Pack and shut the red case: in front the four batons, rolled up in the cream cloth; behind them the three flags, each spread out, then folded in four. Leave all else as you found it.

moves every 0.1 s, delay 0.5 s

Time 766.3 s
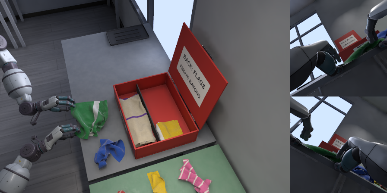C551 R404808432577550540544413523014t522542652i530576654m506577654e306810298 L389807477585550516451586491013t522457652i530425653m506422654e272749548

hold
R500501500t500503500i500499500m500499500 L500501500t500498500i500502500m500502500
R500502500t500506499i500497499m500498499 L499502500t500496500m500501500
R499503499t500503500i500498500m500498500 L499502500t500499500i500501500
Rt500504500i500496500m500495500 L499502500t500497500i500503500m500504500
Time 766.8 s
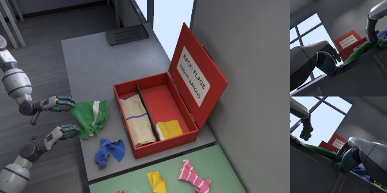C551 R404808432577550540544413523020t521538654i530578655m506578655e306810298 L389807477585550516451586491020t521462653i530422654m506422654e272749548

R499502499t500503500i500496500m500495500 L499502500t500496500i500504500m500505500
R499502500t500505500i500495500m500494500 L498503500i500505500m500505500
R498503500t500505500i500495500m500495500 L498503500t500496500i500505500m500505500
R498503500t500505500i500495500m500495500 Lt500496500i500505500m500505500
Rt500505500i500495500m500494500 Lt500496500i500505500m500505500
Rt500505500i500495500m500494500 L500501499t500496500i500505500m500505500
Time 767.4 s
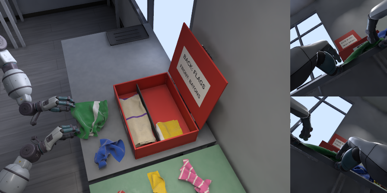C551 R404809432577550540544413523010t521543653i530574655m506573655e305811298 L389808477585550516451586491011t522458653i530426655m506426654e272749548

Rt500505500i500494500m500494500 Lt500496500i500505500m500505500
Rt500507499i500493499 Lt499496500i500506499m500505500
Rt500509498i500494498m500496498 Lt500494500i500506499m500505500
Rt501516495i499490496m501493497
Rt502522493i499486495m501491496 Lt501491497i499507498m500504498
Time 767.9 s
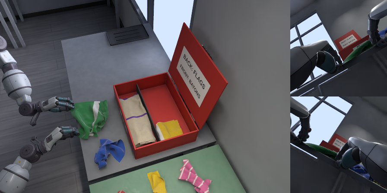C551 R403810432577550540544413523000t522549654i530568655m506566655e304811298 L388809477585550516451586491000t522452653i530433655m506434655e271750548

Rt502521493 Lt501484495i499512496m500507497
Lt502479493i499514495m501509496
hold
R501496499499500502500 L500496501499499501500
R503482496498501505500e513493495 L501482500498499505500e499487506
